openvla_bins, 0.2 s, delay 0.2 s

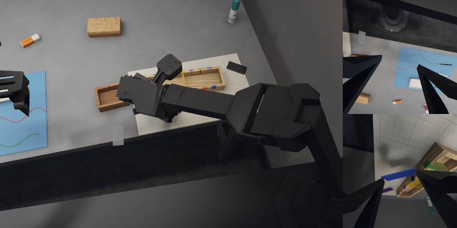R -11 -28 796, 40 12 91, -67 -64 38, 59. L -346 -3 620, 4 47 88, -99 13 -3, 66. Camera 767, 0 -43 -90

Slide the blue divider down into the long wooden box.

145 115 130 97 106 156 210 128 128 128 128 128 128 255
